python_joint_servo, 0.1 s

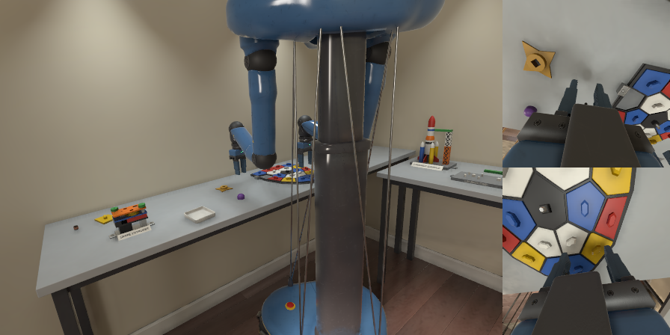R joints -27 5 107 -1 -112 -6, 419 -49 67, 0 -1 -100, 53 -85 1, 66. L joints 17 -3 116 1 -113 23, 394 310 68, 0 -1 -100, 64 -77 1, 34. Torso joints 699. Base. Camera -934 365 445, 96 -8 -26, -10 -99 -8
right.servo_j([-0.463, 0.090, 1.866, -0.009, -1.956, -0.099])
right.gripper.move(0.066)
left.servo_j([0.297, -0.044, 2.022, 0.009, -1.977, 0.402])
left.gripper.move(0.034)
torso.move(0.699)
base.move(0.000, 0.000, 0.000)

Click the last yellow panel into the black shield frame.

right.servo_j([-0.551, 0.145, 1.797, -0.004, -1.940, -0.010])
left.servo_j([0.498, -0.049, 2.026, 0.000, -1.979, 0.172])
